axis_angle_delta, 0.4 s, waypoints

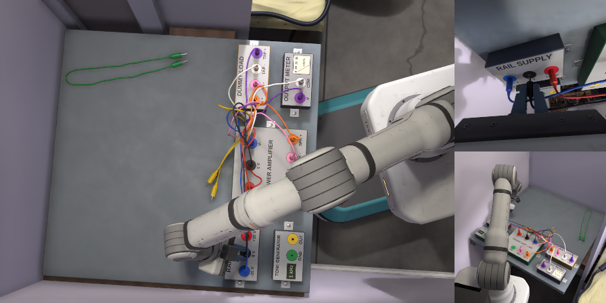R 557 171 79, -52 33 -79, -53 -85 -1, 11. Base. Camera 551 51 1427, -2 -9 -100, -96 27 -1

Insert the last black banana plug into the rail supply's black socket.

position: 0.0 0.0 -0.5; rotation: -0.24 -0.95 -0.19 0.1; gripper: 0.0
base: 0.0 0.0 0.0
